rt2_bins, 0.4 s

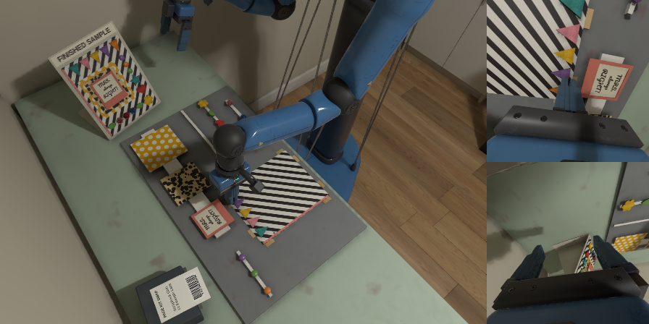R 396 -326 954, 37 0 -93, 0 100 0, 94. L 540 187 831, 8 9 -99, 100 0 8, 4. Base. Camera 768 560 1692, -32 -43 -84, -81 59 0

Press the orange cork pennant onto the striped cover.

0 128 128 128 128 128 128 0 128 128 126 128 128 128 237 128 128 128
